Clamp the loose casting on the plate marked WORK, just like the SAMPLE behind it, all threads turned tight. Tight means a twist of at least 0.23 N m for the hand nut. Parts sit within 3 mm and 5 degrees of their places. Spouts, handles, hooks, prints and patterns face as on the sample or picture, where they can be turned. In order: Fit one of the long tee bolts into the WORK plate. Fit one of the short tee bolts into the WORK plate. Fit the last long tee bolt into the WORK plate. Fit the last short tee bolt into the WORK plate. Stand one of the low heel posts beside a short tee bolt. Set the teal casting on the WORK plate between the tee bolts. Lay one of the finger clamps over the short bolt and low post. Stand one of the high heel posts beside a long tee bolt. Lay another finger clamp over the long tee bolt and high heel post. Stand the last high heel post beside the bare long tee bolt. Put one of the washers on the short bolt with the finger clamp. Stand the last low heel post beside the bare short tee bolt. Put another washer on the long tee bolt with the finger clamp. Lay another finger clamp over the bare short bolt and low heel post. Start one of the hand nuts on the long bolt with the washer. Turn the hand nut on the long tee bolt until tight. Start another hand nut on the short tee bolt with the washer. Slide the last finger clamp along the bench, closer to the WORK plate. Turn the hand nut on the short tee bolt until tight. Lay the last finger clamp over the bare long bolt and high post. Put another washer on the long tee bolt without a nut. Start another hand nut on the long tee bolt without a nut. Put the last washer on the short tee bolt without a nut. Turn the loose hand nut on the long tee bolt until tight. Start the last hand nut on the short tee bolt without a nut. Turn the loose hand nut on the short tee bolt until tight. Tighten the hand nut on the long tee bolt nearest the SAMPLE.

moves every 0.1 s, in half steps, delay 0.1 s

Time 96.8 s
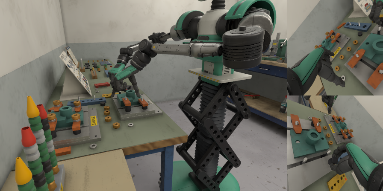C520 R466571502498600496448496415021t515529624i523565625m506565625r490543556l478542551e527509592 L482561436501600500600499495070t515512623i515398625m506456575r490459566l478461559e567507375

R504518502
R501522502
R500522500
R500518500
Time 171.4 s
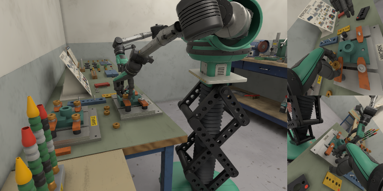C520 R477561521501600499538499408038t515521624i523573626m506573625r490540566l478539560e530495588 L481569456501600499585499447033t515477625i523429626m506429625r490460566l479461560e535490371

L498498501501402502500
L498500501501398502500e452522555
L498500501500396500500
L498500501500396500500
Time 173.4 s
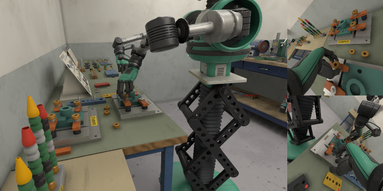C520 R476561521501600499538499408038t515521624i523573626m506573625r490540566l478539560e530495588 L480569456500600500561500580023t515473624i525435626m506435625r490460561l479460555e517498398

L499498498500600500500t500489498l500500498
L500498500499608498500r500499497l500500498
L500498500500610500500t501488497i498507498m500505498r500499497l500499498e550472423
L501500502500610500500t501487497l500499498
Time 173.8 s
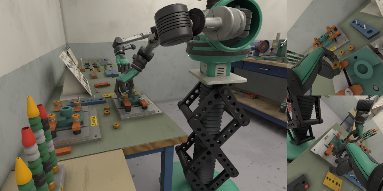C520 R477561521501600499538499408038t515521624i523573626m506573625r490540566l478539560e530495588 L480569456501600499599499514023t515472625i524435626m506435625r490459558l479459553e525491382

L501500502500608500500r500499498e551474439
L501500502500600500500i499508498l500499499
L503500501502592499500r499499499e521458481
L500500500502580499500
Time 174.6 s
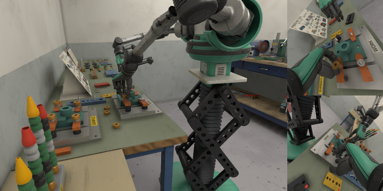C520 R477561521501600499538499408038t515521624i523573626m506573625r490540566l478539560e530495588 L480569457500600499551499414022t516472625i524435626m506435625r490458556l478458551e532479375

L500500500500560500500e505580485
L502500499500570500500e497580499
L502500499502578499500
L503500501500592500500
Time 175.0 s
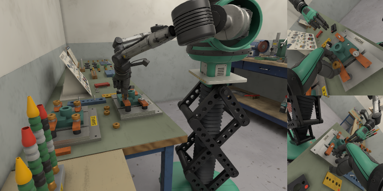C520 R477560521501600499538499408038t515521624i523573626m506573625r490540566l478539560e530495588 L480569457501600499503499400022t516473625i524435626m506435625r490458556l478458551e532494375

L503500501500604500500
L503500501499610498500t499487497r500499500e446516578
L501500502499612498500
L500500500498612501500
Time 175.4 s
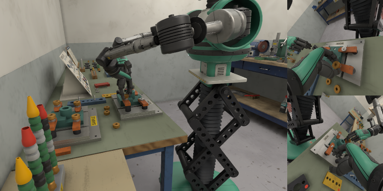C520 R476561521501600499538499408038t515521624i523573626m506573625r490540566l478539560e530495588 L480569457501600500431500428022t515473625i524435626m506435625r490457556l478458551e521499390

L502500499498606501500e461494587
L502498499497586499500e470482574
L502498499497562499500t500491498i499505499m500503499
L502500499498538501500t500497500i500501500m500501500
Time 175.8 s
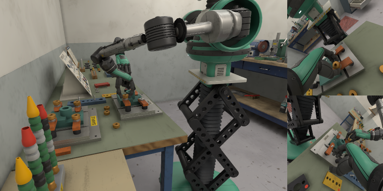C520 R476561521501600499538499408038t515521624i523573626m506573625r490540566l478539560e530495588 L480568457501600501401501484023t515473625i524436626m506436625r490457556l478458551e515498405

L502500499497518502500t500501500i500499500m500499500
L501500497497508502500i500498500m500498500
Lt499501500i500498500m500497500
Lt500501500i500497500m500497500
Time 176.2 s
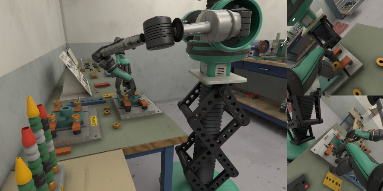C520 R477561521501600499538499408038t515521624i523573626m506573625r490540566l478539560e530495588 L481569456501600500400501493027t515476625i524434626m506433625r490457556l478458551e514498407

Lt500504499i500494500m500495500r500501502l500501501
L500498500t500502499i500496499m500497500l501502503
Lr500502506l501502506
L500500500500496500500r500501504l500500504
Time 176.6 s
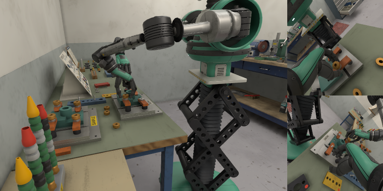C520 R477561521501600499538499408038t515521624i523573626m506573625r490540566l478539560e530495588 L481568456500600500400500492034t515478624i524429625m506429625r490459559l479460554e514498407

L500500500500478500500l500501502
L500500500500456500500r500500502l500500502e509500470
L502500499500428500500
L502500499500404500500t500499500r500500502e530498421
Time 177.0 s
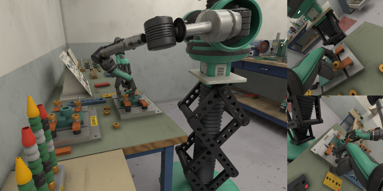C520 R476561521501600499538499408038t515521624i523573626m506573625r490540566l478539560e530495588 L480569457500600499405500469033t515478624i524429625m506429625r490459563l478460557e515498403

L502500499501392502500r500500502l501500501
L499498498501390502500r500500502e548490409
L500498500503390501500r500500502
L500498500503390501500l500501501e554476425
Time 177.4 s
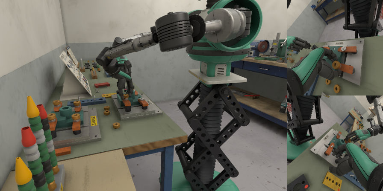C520 R476560521501600499538499408038t515521624i523573626m506573625r490540566l478539560e530495588 L480569456500600498456499410033t515477624i524429625m506429625r490459565l479460559e523497386

L500498500503402501500
L500498500501416502500e529452467
L501500502501424502500
L501498502501434502500
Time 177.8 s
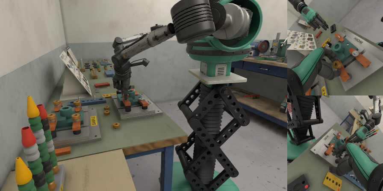C520 R476560521501600499538499408038t515521624i523573626m506573625r490540566l478539560e530495588 L480569456501600499531499405033t515477624i524429625m506429625r490459566l478461560e533487373

Re501502502 L503500501500446500500e498444508
L501498502500450500500
L501500502500450500500
L500500500500442500500
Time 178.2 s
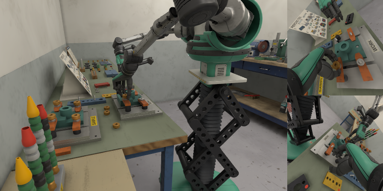C520 R476561521501600499538499408038t515521624i523573626m506573625r490540566l478539560e530495588 L481569457501600499565499424033t515477624i524429625m506429625r490459566l478461560e533479374

L499500498500430500500
L499498498501420502500e490534507
L497496499501410502500
L497498502501398502500e458526546
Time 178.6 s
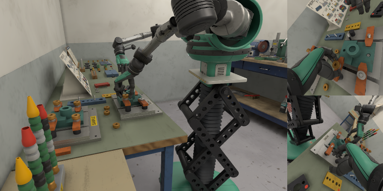C520 R476560520501600499538499408038t515521624i523573626m506573625r490540566l478539560e530495588 L481568456501600500596499472033t515477624i524429625m506429625r490459566l478461560e531486375

L498502501500390500500
L498500501498388501500e444526579
L500498500498390501500
L503500501499392498500e459534581
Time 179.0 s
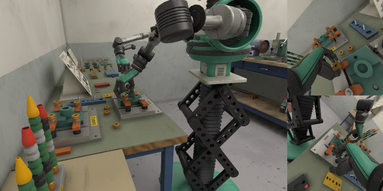C520 R476561521501600499538499408038t515521624i523573626m506573625r490540566l478539560e530495588 L480568456500600500586500551033t515477624i524429625m506429625r490459566l478461560e520492390

L503500501499408498500
L503500501499430498500t500499500m500501500
L503502501499456498500t500495500i499504500m500505500e489512531
L502500499499478498500
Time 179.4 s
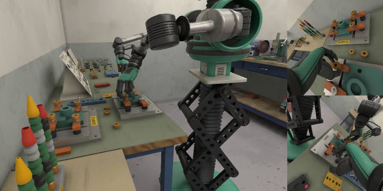C520 R477561521501600499538499408038t515521624i523573626m506573625r490540566l478539560e530495588 L480569456500600500548500588030t516475624i524430625m506431625r490459566l478461560e516497401

L500498500500490500500t499496500i500504500m500505500
L500500500500498500500t499501500i500504500m500505500
Lm500501500
Lt500501500i500504501m500499500
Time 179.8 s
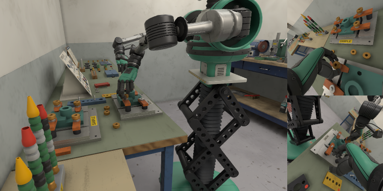C520 R477561521501600499538499408038t515521624i523573626m506573625r490540566l478539560e530495588 L480569456500600500544500590026t515476625i524435626m506435626r490459566l478461560e516497402

Lt500496499i500501500m500502499
Lt502482496i499506498m500509497r500500498l501499498
L500498500500508500500t502479494i499508497m500511496r500500497
L500498500500528500500t502480494i499509497l501500497
L499498498500552500500t502477492i498511496m499512495r500500497l501500497
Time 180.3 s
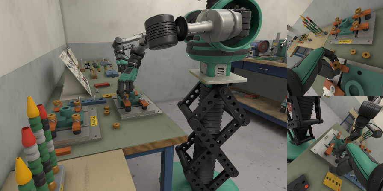C520 R476561521501600499538499408038t515521624i523573626m506573625r490540566l478539560e530495588 L480569456501600500552500585022t516472624i524436625m507436625r490459564l479460557e516496400

L499498498500578500500t502476492i498512496m499513495r500500497e520470446
L500498500500596500500r500500497l500500498
L500498500500602500500t502472490i498513495m500514494r500500497l500500498e539468427
L501498502500604500500t502469488i498515495m499515493l500500498
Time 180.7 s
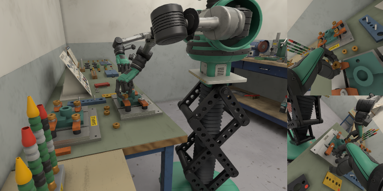C520 R477561521501600499538499408038t515521624i523573626m506573625r490540566l478539560e530495588 L480569456501600499594499535021t516472624i524436625m506437625r490460560l479461554e522490387

L499498503500604500500t503466485i497517494m499517492r500499497l500499498e550476430
L501498502502604499500l500499498
L502498503502602499500t502466486e539474458
L502500503502594499500r500499499l500499499
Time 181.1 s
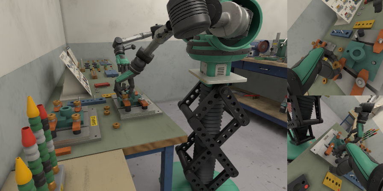C520 R477561520501600499538499408038t515521624i523573626m506573625r490540566l478539560e530495588 L480569456501600499591498459020t517472624i523435625m505437625r490459557l478459552e532485374

Re501500502 L502498503502574499500e506458498
L503498505502556499500e495452515
L503498505500548500500t500467485r499499499
L502498503500546500500
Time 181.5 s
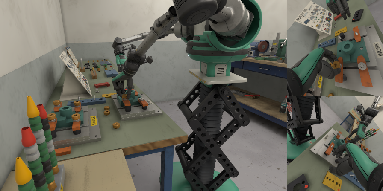C520 R476561521501600499538499408038t515521624i523573626m506573625r490540566l478539560e530495588 L480569456501600499563498423020t517472624i522435625m505437625r490458557l478459551e532476376

L502498503500548500500e500526493
L503498505500552500500e508570476
L505498504502552499500t496467486m501515493
L505498504502540499500
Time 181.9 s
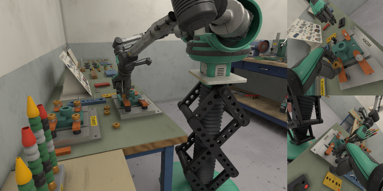C520 R476561520501600499538499408038t515521624i523573626m506573625r490540566l478539560e530496588 L480569456501600499532499405019t521471624i523435625m505438625r490458556l478459551e533485374

L506498506502528499500
L506498506500520500500t493467486m500514493
L508498505500518500500
L505498504499518498500
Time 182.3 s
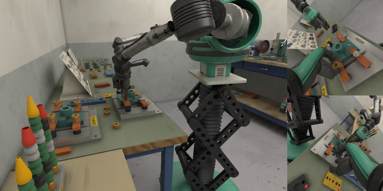C520 R476561521501600499538499408038t515521624i523573626m506573625r490540566l478539560e530495588 L480569457500600500517500401020t519472624i523436625m506438625r490458556l478459551e532489374

L505498504499518498500
L505498504499516498500t493466486i499516494
L505498504500514500500
L505498504500514500500
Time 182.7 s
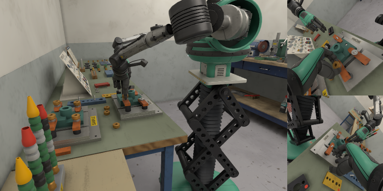C520 R476561521501600499538499408038t515521624i523573626m506573625r490540566l478539560e530495588 L480569457501600500507500400020t519472624i524437625m506438625r490458556l478459551e531490375

L501498502500498500500
hold
hold
hold
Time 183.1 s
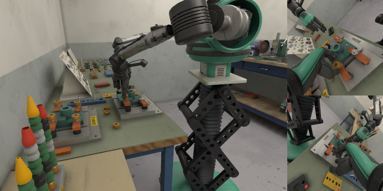C520 R476561521501600499538499408038t515521624i523573626m506573625r490540566l478539560e530495588 L480569457500600500508500400020t512472624i525437625m506438625r490458556l478459551e531491374

hold
Lt500472490i497512496m499512495
Lt500489497i499505498m500505498
Lt500501500i500499500m500499500
Lt500501500i500499500
Lt500501500i500498500m500498500
Lt500501500i500497500m500498500
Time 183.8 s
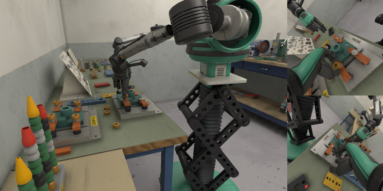C520 R476561521501600499538499408038t515521624i523573626m506573625r490540566l478539560e530495588 L480569457500600500507500400025t513476624i525435625m506436625r490458556l478459551e531491375

L502500499t500503499i500495500m500494500r500500501l500500501
Lt501503499i499496500m500494500r500501502
Lt502501500r500502506l501502505
Li499498500r500501504l500501503
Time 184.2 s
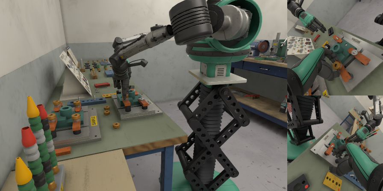C520 R477561521501600499538499408038t515521624i523573626m506573625r490540566l478539560e530495588 L480569457500600500507500400033t513479624i525430625m506430625r490459559l478459553e531491375

Ll501502504
L502500499499486498500t501499500r500500502l501502503
L503500501499470498500l501501503
L503498501500456500500r500500502e511462491
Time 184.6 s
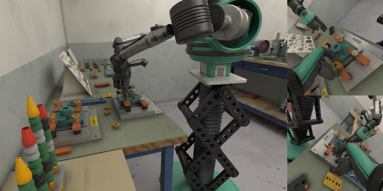C520 R476561521501600499538499408038t515521624i523573626m506573625r490540566l478539560e530495588 L480569457501600499518499402033t515478624i524429625m506430625r490459563l479462558e532490374

L502498499500446500500r500500502
L500498500500442500500r500500502l500500501e504452502
L503500501500444500500r500500502e505480497
Re500504500 L504500502500444500500e510520486
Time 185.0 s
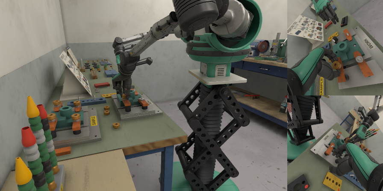C520 R477561521501600499538499408038t515521624i523573626m506573625r490540566l478539560e530496588 L481569457501600499555499417033t515478624i524429625m506430625r490459565l478462559e533481373

L500498500500448500500e512546482
L496496498501454502500
L499500498501466502500t500496500i500503500m500504500
L498498501498480501500
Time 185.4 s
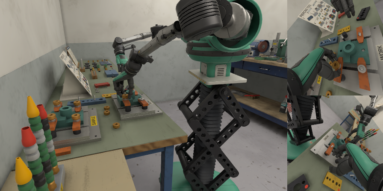C520 R477561521501600499538499408038t515521624i523573626m506573625r490540566l478539560e530496588 L481569457501600500580499439032t515477624i524430625m506430625r490459566l478462559e535489371

L498500501498490501500t500496500m500504500
Lt500497500i500503500m500505500
Lt500501500m500502500
Li500503501m500499500
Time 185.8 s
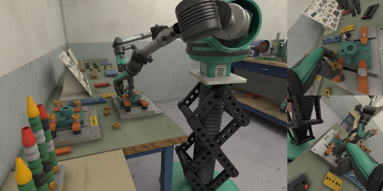C520 R476561521501600499538499408038t515521624i523573626m506573625r490540566l478539560e530496588 L480569457501600499582499443026t515474624i524434625m506434626r490459566l478462559e535489371

Li500503501
Li500504500
Li500502500m500501500
L502500499t501489498i499506498m500506498r500500499l501499499
Lt502482496i498509497m500509497r500500497l501499497
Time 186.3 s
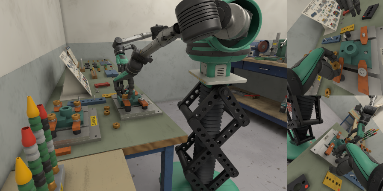C520 R476561521501600499538499408038t515521624i523573626m506573625r490540566l478539560e530496588 L480569457501600499582499443024t515474624i524436626m506434625r490459566l479461559e535489371

Lt502482495i498510497m500509497
L502500499t502480494i498511496m500510496r500500497l501500497
Lt502477492i498513495m500512495r500500497
Lt502476492l500500498
Lt502473490i497515495m499514494r500500497l500500498
Ll500500498
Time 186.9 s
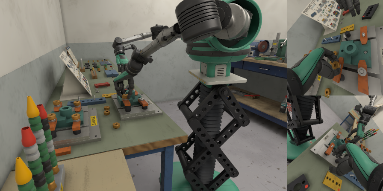C520 R476561521501600499538499408038t515521624i523573626m506573625r490540566l478539560e530496588 L481569457501600499582499443021t515472624i524437625m506434625r490459561l479461555e535489371

L500500500500506500500t503471488i497516494m499515493r500499497l500499498
L500500500500512500500t503468486i498518493m500517492
L500500500500516500500r500499498l500499499
L499500503502518499500r500499498l500499499
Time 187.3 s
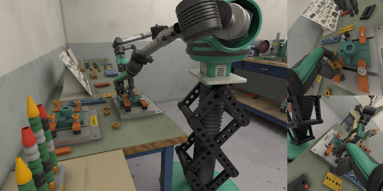C520 R477561521501600499538499408038t515521624i523573626m506573625r490540566l478539560e530496588 L481569457501600499579499438020t516471624i524437625m506435625r490459558l478460552e535489371

L499500503501520497500m499516493
L499498503500522500500
L499498503500522500500
L498498501500520500500
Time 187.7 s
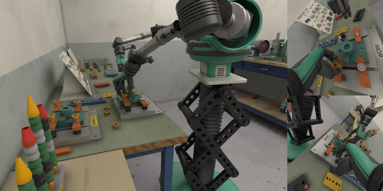C520 R477561521501600499538499408038t515521624i523573626m506573625r490540566l478539560e530496588 L481569457501600499570499429019t518471624i525439625m505435624r490458556l478459551e535487371

L499498503500520500500t499469486i496515494r500499500l500499500
L499500503500522500500
L499500503500522500500t496469486
L499498503500520500500
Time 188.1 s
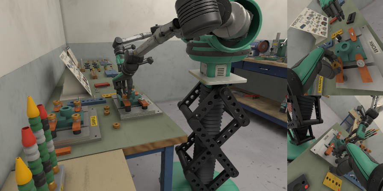C520 R477561521501600499538499408038t515521624i523573626m506573625r490540566l478539560e530496588 L481569457501600499557499418018t520470623i524438625m504436624r490457556l478458551e534486372

L499498503500516500500
L499500503500512500500t494469487i497516494
L499500503500508500500
L501498502500508500500
